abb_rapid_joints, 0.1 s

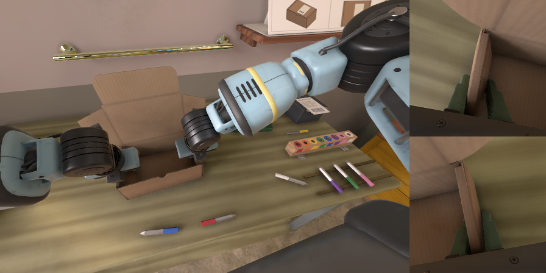R joints 145 21 -123 112 72 -60 95, 535 -82 22, 42 1 -91, 4 -100 1, 16. L joints 125 36 -98 118 62 -81 87, 528 129 35, 42 1 -91, 2 -100 0, 26. Torso joints 288. Base. Head -17 46. Camera 225 -24 430, 67 -20 -72, -29 -96 0
T_ROB_R: MoveAbsJ [144.9,20.8,-122.7,112.2,71.6,-59.9,95.3], vmax, fine, tool0;
T_ROB_R: g_MoveTo 15.7;
T_ROB_L: MoveAbsJ [125.4,36.2,-98.4,118.0,61.8,-80.6,86.6], vmax, fine, tool0;
T_ROB_L: g_MoveTo 26.0;
Set_torso [287.5];
Set_base [0.0,0.0,0.0];
Set_head [-17.1,45.9];

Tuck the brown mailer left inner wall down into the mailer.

T_ROB_R: MoveAbsJ [144.0,20.2,-123.6,111.7,69.5,-59.9,97.0], vmax, fine, tool0;
T_ROB_R: g_MoveTo 16.3;
T_ROB_L: MoveAbsJ [124.9,37.4,-98.7,118.1,61.0,-79.7,86.1], vmax, fine, tool0;
T_ROB_L: g_MoveTo 9.6;
Set_base [0.0,0.1,0.0];
